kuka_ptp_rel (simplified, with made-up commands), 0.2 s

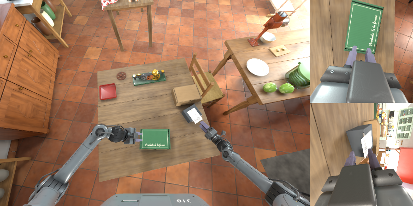R joints -7 47 -49 64 19 32 -45, 382 -375 82, 80 45 -41, 35 20 91, 40. L joints -3 34 -28 109 -69 -35 17, 278 103 182, 0 -50 -86, -100 0 0, 29. Torso joints 660. Base. Head 0 69. Camera 216 0 987, 36 0 -93, 0 -100 0

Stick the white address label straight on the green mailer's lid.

R: PTP_REL {A1 2.25, A2 -0.16, A3 -0.78, A4 0.44, A5 -2.07, A6 -1.64, A7 -0.33}
R: GRIP(34.3)
L: PTP_REL {A1 -0.24, A2 -0.01, A3 -0.06, A4 0.12, A5 0.14, A6 -0.08, A7 -0.04}
